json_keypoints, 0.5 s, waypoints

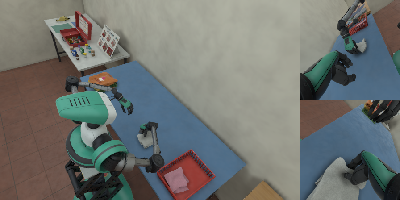R 443 40 22, 0 -10 -99, -1 99 -10, 5, tips 17 28 124, 22 49 125, 5 48 126, -13 48 122, -28 49 109. L 391 233 141, 7 -15 -99, -41 89 -17, 28, tips 15 -25 124, 21 -69 125, 4 -69 125, -13 -69 122, -27 -71 110. Base. Camera -143 -736 1395, 44 56 -70, 82 -56 7
{"right": {"points": [443.2, 52.5, 141.7, 443.0, 27.3, 23.7, 442.7, 52.7, 21.1], "thumb": [16.8, 27.9, 124.2], "index": [21.6, 48.8, 125.2], "middle": [4.7, 47.9, 125.7], "ring": [-13.0, 47.8, 122.0], "little": [-27.5, 49.4, 109.5]}, "left": {"points": [382.1, 251.7, 259.7, 381.0, 254.9, 137.3, 400.9, 211.6, 145.6], "thumb": [15.3, -25.4, 124.1], "index": [20.8, -68.7, 125.4], "middle": [4.2, -68.8, 124.8], "ring": [-12.6, -68.8, 121.6], "little": [-27.4, -71.2, 109.6]}, "base": [0.0, 0.0, 0.000]}

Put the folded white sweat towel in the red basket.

{"right": {"points": [442.0, 49.6, 153.1, 442.0, 28.0, 34.6, 441.7, 47.9, 32.7], "thumb": [20.3, 70.0, 105.0], "index": [18.5, 26.4, 113.3], "middle": [5.1, 35.9, 119.4], "ring": [-12.8, 47.2, 121.8]}, "left": {"points": [382.5, 251.9, 259.5, 381.3, 255.0, 137.1, 401.2, 211.8, 145.3], "thumb": [15.2, -25.5, 124.2], "index": [20.9, -68.9, 125.2], "middle": [4.3, -68.7, 124.9], "ring": [-12.0, -69.0, 121.4], "little": [-27.7, -70.6, 109.3]}, "base": [0.0, 0.1, 0.000]}
